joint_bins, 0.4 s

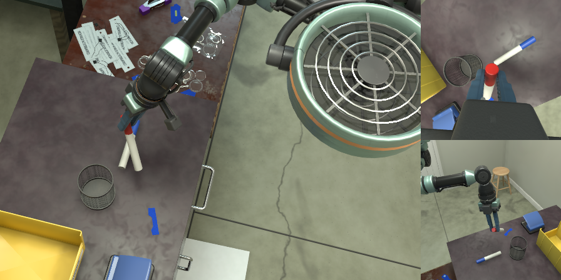R joints 21 93 -83 95 -102 87 -65, 529 218 204, 29 8 -95, -61 -75 -25, 17. Torso joints 716. Camera 331 781 1434, 1 -42 -91, -97 -22 9

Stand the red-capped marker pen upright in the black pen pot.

80 154 106 97 102 131 81 30 128
